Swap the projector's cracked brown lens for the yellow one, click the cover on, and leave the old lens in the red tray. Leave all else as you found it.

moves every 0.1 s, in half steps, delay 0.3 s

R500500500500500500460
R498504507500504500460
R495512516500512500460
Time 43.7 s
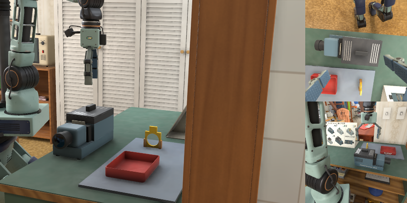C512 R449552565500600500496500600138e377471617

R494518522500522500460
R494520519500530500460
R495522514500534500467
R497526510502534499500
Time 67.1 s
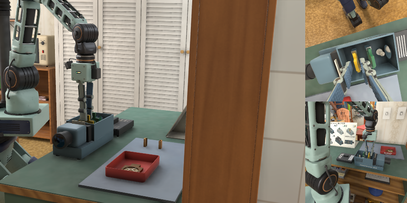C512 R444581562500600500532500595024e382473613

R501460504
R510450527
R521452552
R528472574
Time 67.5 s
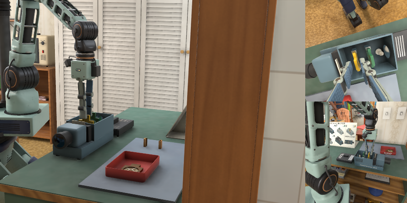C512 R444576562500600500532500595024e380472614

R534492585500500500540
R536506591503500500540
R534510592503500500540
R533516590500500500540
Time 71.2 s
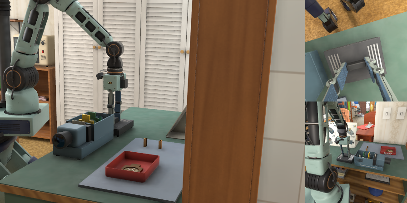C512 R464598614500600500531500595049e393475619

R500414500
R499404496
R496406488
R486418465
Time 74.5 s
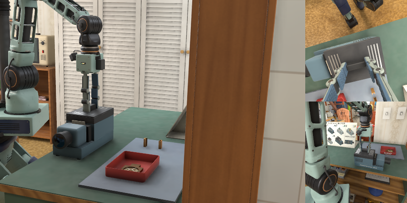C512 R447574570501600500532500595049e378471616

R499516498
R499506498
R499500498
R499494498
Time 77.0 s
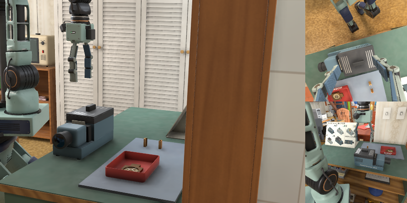C512 R438548573500600500532500595090e365470624

hold
hold
hold
hold
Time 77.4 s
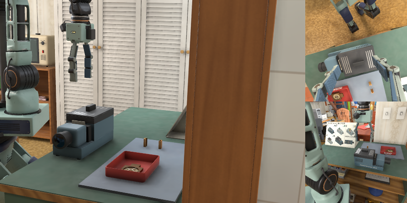C512 R438548573500600500532500595090e365470624

hold
hold
hold
hold
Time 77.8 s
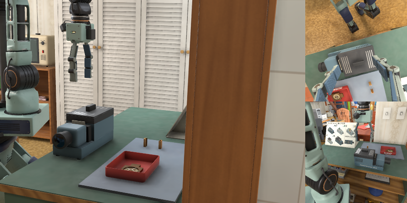C512 R438548573500600500532500595090e365470624

hold
hold
hold
hold
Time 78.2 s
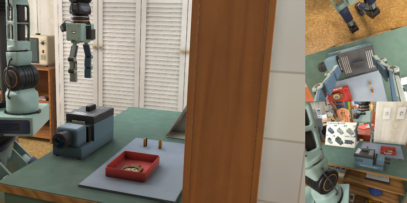C512 R438548573500600500532500595090e365470624

done
